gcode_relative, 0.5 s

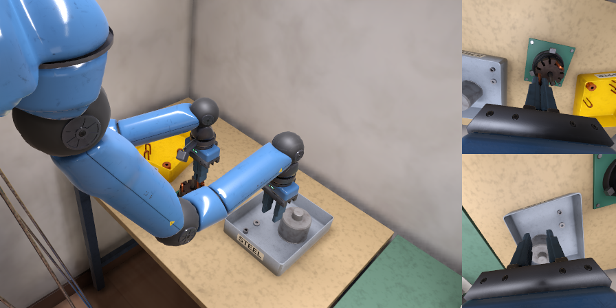R 566 -260 1016, 1 0 -100, 10 100 0, 31. L 516 -28 1010, 1 0 -100, -1 100 0, 5. Base. Camera -97 -648 1810, 59 50 -63, 70 -71 10

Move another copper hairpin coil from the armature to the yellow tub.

T2 G91 G1 X16.7 Y82.4 Z20.3 A-0.3 B0.3 C7.9 S0.3
